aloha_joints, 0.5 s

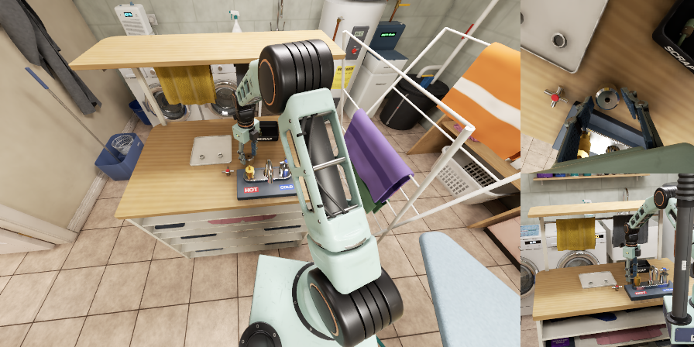R joints -29 45 0 83 0 51 -28, 533 281 51, 0 0 -100, 85 -53 0, 64. Torso joints 369. Camera -6 146 647, 60 9 -80, 15 -99 0
[-0.511, 0.794, 0.000, 1.448, -0.003, 0.897, -0.497, 0.46, 0.369]

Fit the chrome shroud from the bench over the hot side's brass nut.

[-0.510, 0.811, 0.001, 1.449, -0.005, 0.880, -0.496, 0.46, 0.369]
